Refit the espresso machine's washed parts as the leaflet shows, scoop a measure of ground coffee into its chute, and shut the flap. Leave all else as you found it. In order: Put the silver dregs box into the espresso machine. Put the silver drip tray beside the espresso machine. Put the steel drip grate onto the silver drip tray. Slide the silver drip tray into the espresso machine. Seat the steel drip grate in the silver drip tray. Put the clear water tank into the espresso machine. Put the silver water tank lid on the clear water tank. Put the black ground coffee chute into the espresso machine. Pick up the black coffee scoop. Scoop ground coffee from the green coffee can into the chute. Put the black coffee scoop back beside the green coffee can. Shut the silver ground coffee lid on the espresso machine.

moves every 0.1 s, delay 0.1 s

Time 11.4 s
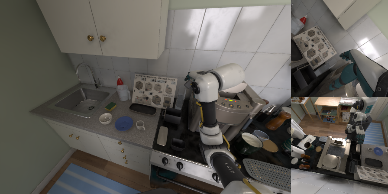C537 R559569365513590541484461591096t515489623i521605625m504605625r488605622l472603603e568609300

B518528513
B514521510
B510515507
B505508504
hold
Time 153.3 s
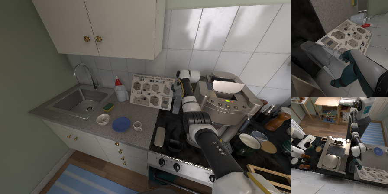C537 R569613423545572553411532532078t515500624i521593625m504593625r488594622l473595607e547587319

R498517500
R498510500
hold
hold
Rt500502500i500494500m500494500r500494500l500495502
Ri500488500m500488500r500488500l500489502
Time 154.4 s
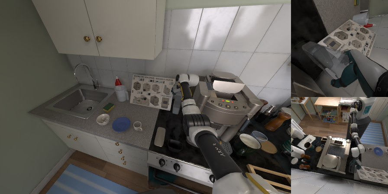C537 R569619423545572553411532531068t515503624i521587625m504585625r488582622l472584609e548589318

Rt502527497i499479499m500490499
Rt502526495i500474497m500485497r500495500l500496500
hold
hold
Rt500527496m501487498r500495499
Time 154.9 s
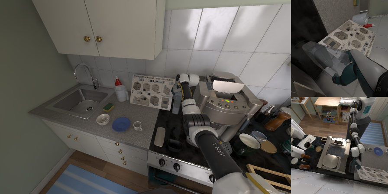C537 R569619423544572554410532531059t516512624i521588625m504585625r488581622l472581609e548589319

hold
hold
hold
hold
hold
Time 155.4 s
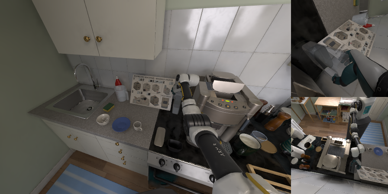C537 R569619423544572554410531531060t516512624i521588625m504584625r487580621l472581609e548589319

hold
R499497501
R499493501
R498487501
R498481501
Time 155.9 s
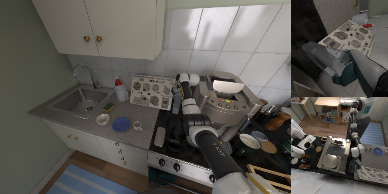C537 R569618423544572553410532531059t517512624i521588625m504585625r487580621l472581609e548589318

R498471500t497526496
R497463499
R495462499t495527495r501496500
R495467500500499499500
R491471501499498499500
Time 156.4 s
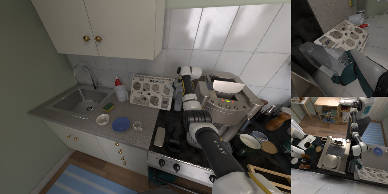C537 R568605423545572554411532531058t518512624i522586625m504583625r488580621l472581609e547585320

R489470502498497499500
R492469501498496500500
R499467501500497500500t494527495
R506463500501498500500
R510457500503498500500
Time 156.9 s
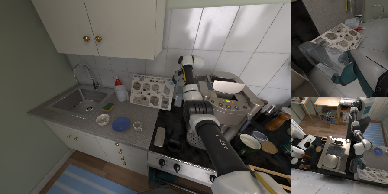C537 R567591423542572555409532526058t518512624i522586625m504583625r488580622l472581609e546574322

R515457499
R517464497502500499500
R516473495
R514480495
R507487496
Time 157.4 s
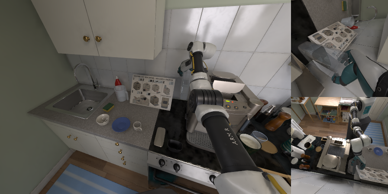C537 R575574423541571558409532527058t517512624i522586625m504583625r488580622l472581609e549561324

R501494498
R497498498500500499500
hold
hold
R497497499t494527495
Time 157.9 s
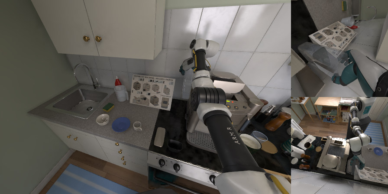C537 R577573422541570558409532527058t516512624i522586625m504583625r488580622l472581609e550559323

hold
hold
hold
hold
hold
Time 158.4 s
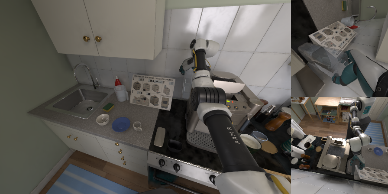C537 R577573423542570558409532527058t516512624i522586625m504583625r488580622l472581609e550558323

R504498494500501498500
R511498490500501497500
R520499488
R524499488
R526499488
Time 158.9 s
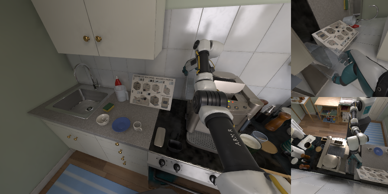C537 R583573420543569558410533528058t516512624i522586625m504583625r488580622l472581609e553562323

R526498488
R523498489
R518498490
R509498493
hold
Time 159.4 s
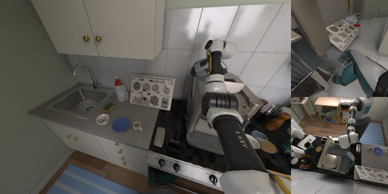C537 R596573415543569558410533528058t516512624i522586625m504583625r488580622l472581609e561563321

hold
R496507499
R496515499
R497519499
R497514499
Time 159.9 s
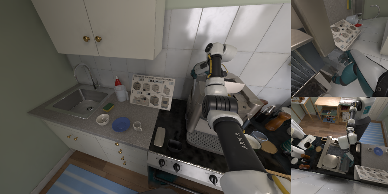C537 R596578415543570557410533527058t516512624i522586625m504583625r488580622l472581609e562566320

R496512499
R495512498
R496511499
R497511499
R497506499
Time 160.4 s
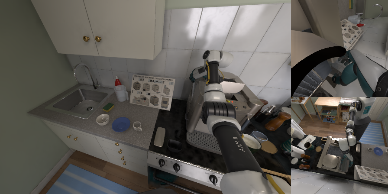C537 R596585415543569558410533528058t516512624i522586625m504583625r488580622l472581609e563573319

hold
hold
hold
R498506501t498514498i499489499m501494499r501497500
Rt501500500i500501500m500500501r500500501
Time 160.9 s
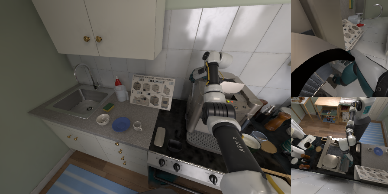C537 R596585415543569558410533528058t514511624i521585625m504583625r488580622l472581609e564573319

Rt500498500i500503500m500503500r500503500l500502500
Rt500497500i501505500m500505500r500505500l500505500
R498504501t501494500i500507500m500507499r500510499l500510499
Rt501494500i500504500m500504500
Ri500499500
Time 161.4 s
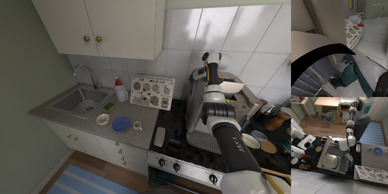C537 R596586416544569558410534528072t514504624i521592625m504589625r488588622l472589609e563574319

hold
Rt501500501i500498500l500501500
Rt501501501
Rt501502501
hold
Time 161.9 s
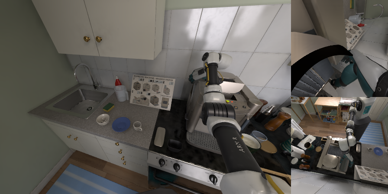C537 R596586415544569558410534528074t515501625i521590625m504590625r488591621l472592608e564574319

Rt500503500
R497500500
R496492498t500503500
R494484496
R491476493t499502500
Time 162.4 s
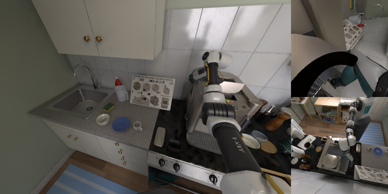C537 R596585415544569557410534527071t516504625i521590625m504590625r488591621l472592608e563574319

R487475490
R481476487
R477479485t500501500
R476483487t500499500
R477488492500500501500
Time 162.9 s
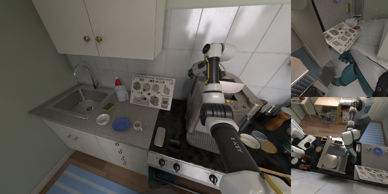C537 R589573408544569558410534528070t515505625i521590625m504590625r488591621l472592608e562575319

R473495499501501501500
R468500505503501502500
R460509510504502503500
R457517511504503504500
R459527510502505505500
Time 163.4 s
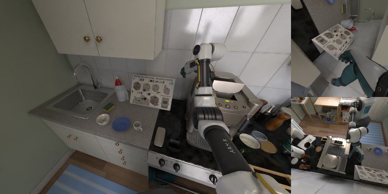C537 R574572409543568560410529531071t515504625i521590625m504590625r488591621l472592608e556580320

R466535507501506505500
R474544503499508504500
R480549499498508503500
R482551496498509503500
R483551494498509504500
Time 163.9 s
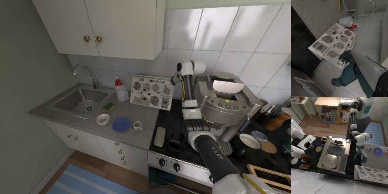C537 R560592409544571554412523542071t515504625i521590625m504590625r488591621l472592608e547595316

R483547493498508504500
R484540493499507503500
R485532494499506503500
R488525495499505502500
R493514498
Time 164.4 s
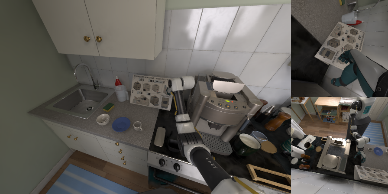C537 R553612405546575547417519552071t515504625i521590625m504590625r488591621l472592608e543609308

R496506500500501500500
hold
hold
hold
B499499502
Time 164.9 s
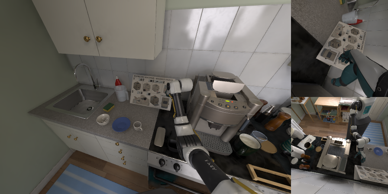C537 R552614405547575546418518554071t515504625i521590625m504590625r488591621l472592608e541611306

B496497506
B491493512
B485489518
B481486524
B476482530
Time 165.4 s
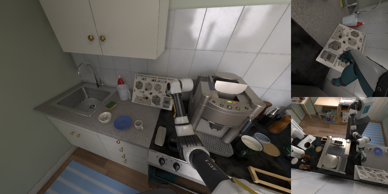C537 R553614404547575546418519554071t515504625i521590625m504590625r488591621l472592608e542611305

B473479536
B469476541
B466473545
B464471547
B462470550
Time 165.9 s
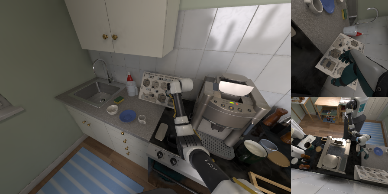C537 R553614404547575546418519554071t515504625i521590625m504590625r488591621l472592608e542611306

B461469552
B461468552
B461469552
B462470551
B463470550
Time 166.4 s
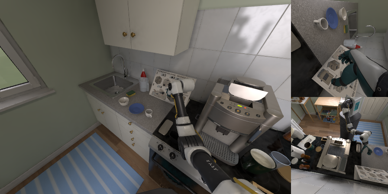C538 R557614403547575546418519554071t515504625i521590625m504590625r488591621l472592608e549611304

B464471547
B466473543
B470476539
B474480535
B478483530
